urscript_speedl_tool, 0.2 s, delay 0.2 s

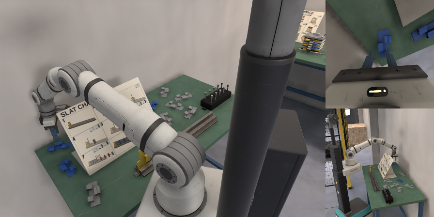R -573 709 817, -8 100 -2, 28 0 -96, 36. Base. Camera 782, -4 58 81, 100 6 0

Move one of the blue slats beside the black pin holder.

speedl(in_tool([-0.001, 0.002, 0.092, 0.00, -0.02, 0.02]), a=5)
rq_move(172)
set_base([0.001, 0.000, 0.00])
